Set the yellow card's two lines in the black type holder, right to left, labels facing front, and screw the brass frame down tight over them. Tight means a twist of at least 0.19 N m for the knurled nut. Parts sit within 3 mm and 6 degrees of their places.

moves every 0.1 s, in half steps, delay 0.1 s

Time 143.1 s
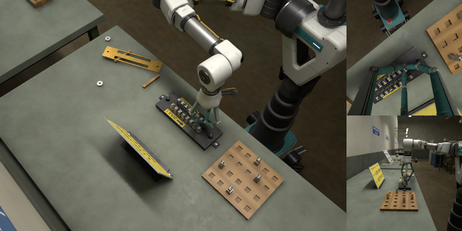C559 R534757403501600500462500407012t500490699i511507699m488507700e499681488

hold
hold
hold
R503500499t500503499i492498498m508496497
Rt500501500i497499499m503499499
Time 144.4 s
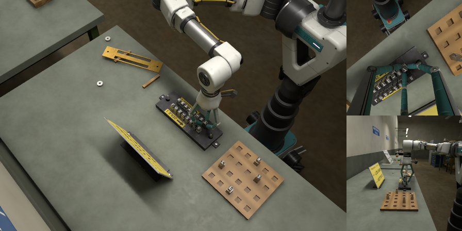C559 R534758403501600500462500407020t500485699i514509699m485509700e499682488

R502494501
R502482501
R502466501
R504452500t500499500
R504448500t500498500i501500500
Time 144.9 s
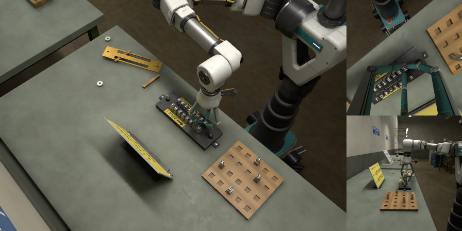C559 R534755404500600500462500407020t500485699i514509699m485509700e499680488

R504460497
R503476499
hold
R503496499
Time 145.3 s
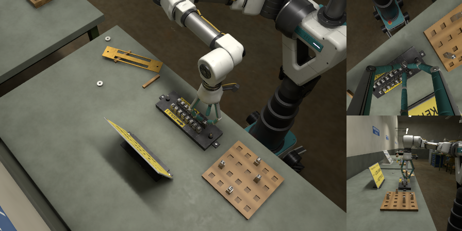C559 R534749404501600500462500407022t500483699i515509699m485509700e500677488

hold
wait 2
R491494513t500497500i503501500m497501500
R476488531t500491500i507504500m493504500
R453488555501498503500t500487500i512507500m488506500
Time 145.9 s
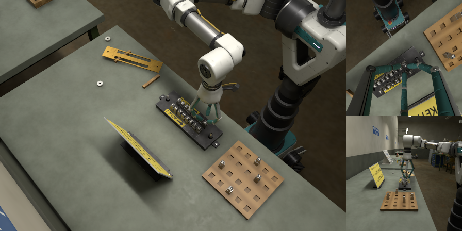C559 R534749404501600500462500407024t500482699i516509700m484509700e500677489

R436490575t500484500i514508500m486508500e505504598
R422496591t500484500i515509500m485508500e511508613
R415496601502498501500t500484500i515508500m485509500e518510622
R413498604504498502500t500484500i515509500m485509500e522514622
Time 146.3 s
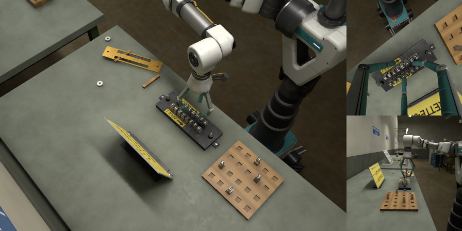C559 R522748416500600500463500407067t500460699i534520700m466520700e501678508

R410498605t500484500i514508500m486508500
R411498603503498504500
R411498603503498504500
R411498603503496504500
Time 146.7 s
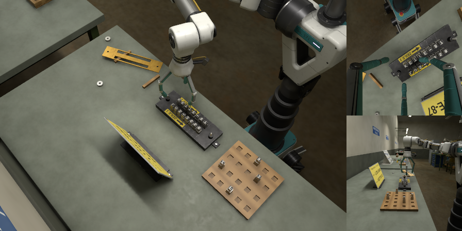C559 R507748434499600501464501407103t500442699i550529700m450529700e505681526

R413498604
R411498603504498502500
R411496603503498504500
R411496603e541510570
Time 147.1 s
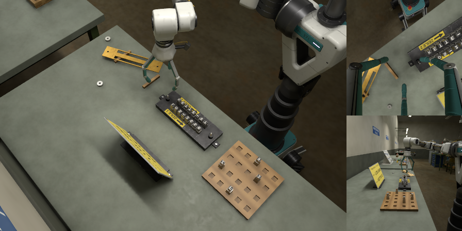C559 R493748449498600502466501406104t500441699i550529700m450529700e510684537

R411498603503496504500
R411498603
R413498604504498502500
R414498602504498502500
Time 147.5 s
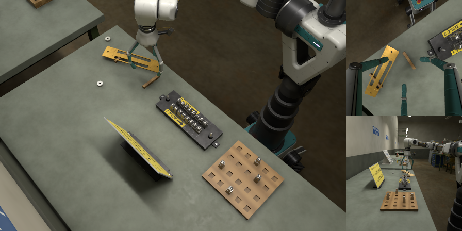C559 R476748468497600503467502406104t500441699i551529700m450529700e518686549

R418500598503498504500
R430508583503498504500
R445520566503498504500
R466530541
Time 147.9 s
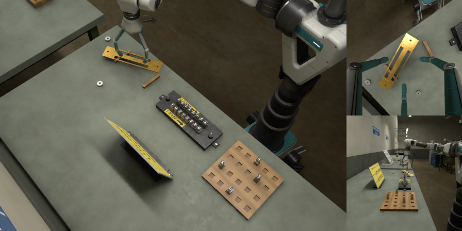C559 R462749484496600504468503405104t500441699i551529700m450529700e521687554

R484532519
R498524504
hold
hold
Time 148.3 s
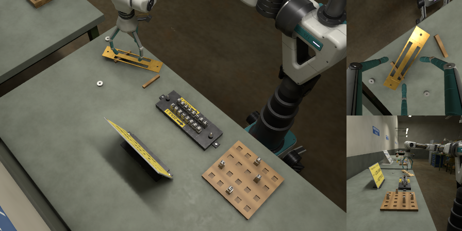C559 R459754488496600505469503405104t500441699i551529700m450529700e522688554

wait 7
R504496497
hold
hold
R498516495
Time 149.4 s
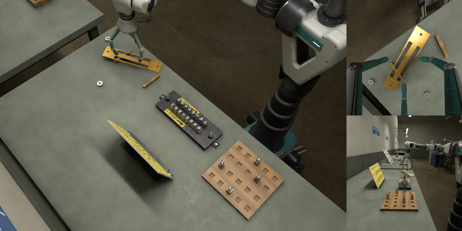C559 R459754488496600505469503405104t500441699i551529700m450529700e522688554

R495534491
R494552490
R495554493
R496550496
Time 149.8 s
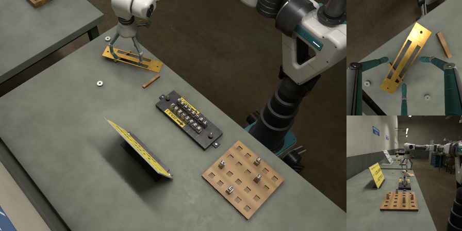C559 R458760486496600505469503405104t500441699i551529700m450529700e521689553

R500540500
R503526499
hold
hold
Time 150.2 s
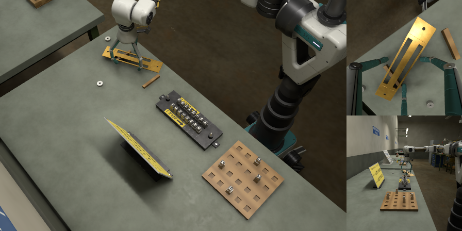C559 R457767486496600505469503405104t500441699i550529700m450529700e520691553

R503498499
hold
Ri501501500
Rt500506500i495498500m504498500
Rt500511500i490495500m509495500
Rt500512500i490494500m510494500
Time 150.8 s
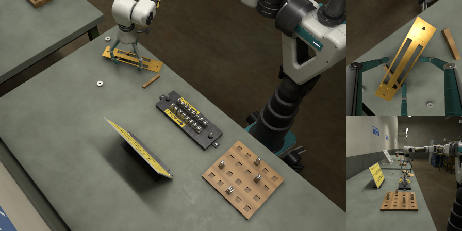C559 R457767486496600505469503405098t500445699i548528699m452528700e520691553

Rt500512500i490494500m510494500
Rt500503500i497498500m503498500
Rt500507499i491495499m508495498
Rt500513498i485491497m515490497
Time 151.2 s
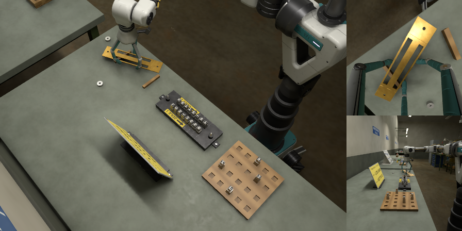C559 R457767486496600505469503405078t500454700i539523700m461523700e520691553

Rt500516497i483489496m517489496
Rt500521497i485487497m516487497
Rt500521497i490486498m510486498
Rt500518498i495486499m505486499
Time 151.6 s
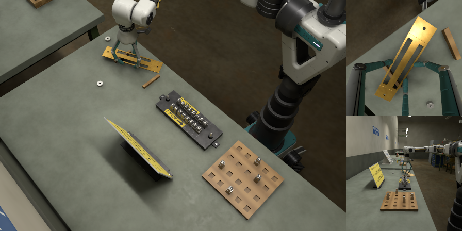C559 R457767486496600505469503405064t500456699i528521699m471521699e520691553

Rt500514499i501488500m498488500
Rt500511499i504491500m496491500
Rt500510499i505494500m495494500
R502494501
R502484501t500514498i502491499m498491499e501490503
R503472499t500521496i497487498m503487498
R503464499t500522496i495485498m504486498
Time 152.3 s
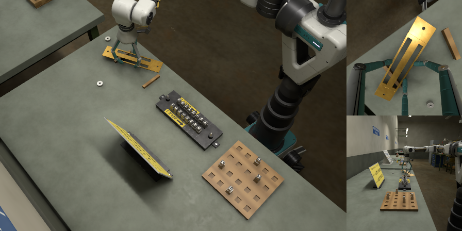C559 R457766486496600505469503405066t500455699i530520699m469521699e520691553

R505464498t500519497i496485498m503486498
R504472500t500518498i499486499m501486499
Rt500517498i501488499m500488499
R503490499t500516498i501489499m499489499
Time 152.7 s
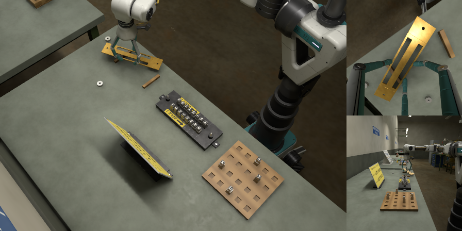C559 R457762486495600505469503405065t500454699i530519699m470520699e520689553

Ri501490499m499490499
Ri500490499
Rt500518498i500488499m500489499
R503484499
R503464499
R510442489
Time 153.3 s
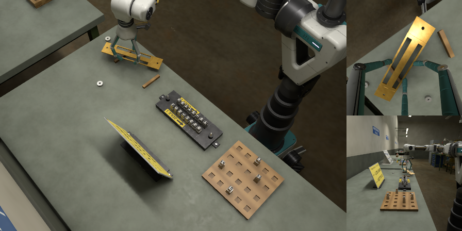C559 R457760486496600505469503405066t500454700i530519699m470520699e520689553

R523426471500504500500
R543432450499508497500
R557452430499516497500
R569474416497520496500
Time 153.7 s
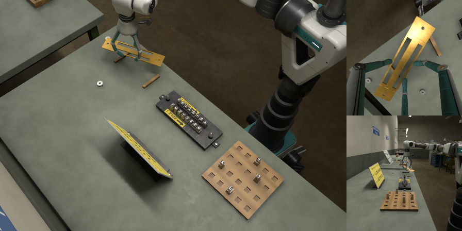C559 R462750480496600504465503406066t500454700i530519699m470520699e519687551

R572488408497522496500
R576494406497522496500e475490465
R576496406496522498500e475486461
R576494406496522498500
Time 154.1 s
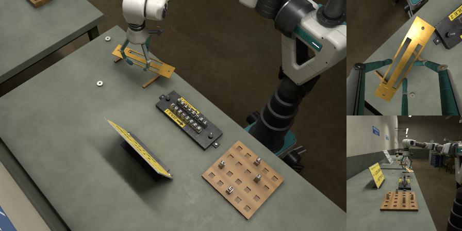C559 R474749465498600503453502412066t500454700i530519699m470520699e515685545

R575494408496522498500
R575496408497522496500
R575496408497522496500
R574494405496522498500
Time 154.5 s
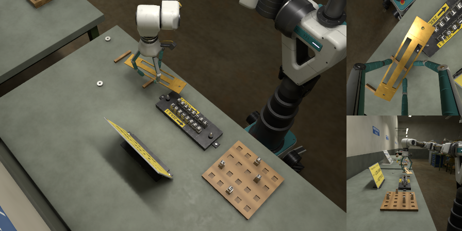C559 R486749449499600502443501418066t500454700i530519699m470520699e510684536

R576494406496522498500e473486442
R577496407496520498500
R575496408496522498500
R575494408496518498500
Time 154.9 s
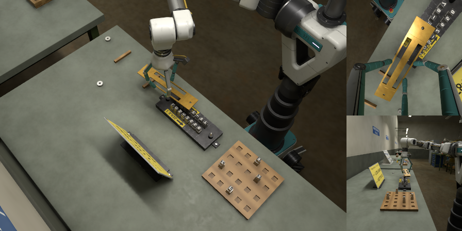C559 R496749436500600500434500425066t500454700i530519699m470520699e506682528

R575494408496516498500
R574496409
R569498414e483492418
R560504427e487492431
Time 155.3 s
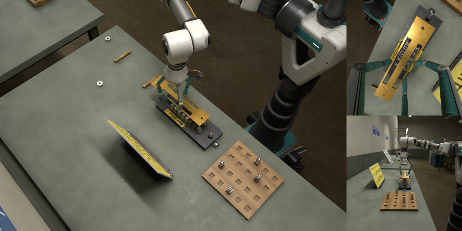C559 R509749419501600499428500431066t500454700i530519699m470520699e501680510

R545512444
R531520464
R518524482
R508522493
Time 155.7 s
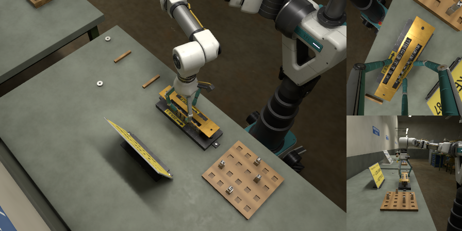C559 R515752411501600499428500431066t500454700i530519699m470520699e500680502

hold
hold
hold
hold
hold
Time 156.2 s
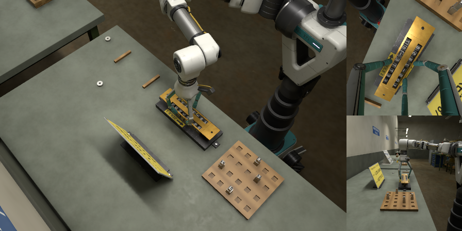C559 R516755411501600499428500431066t500454700i530519699m470520699e500681502

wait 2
R504498502
R504502502501502498500
R504506502
R502506501
R503504499
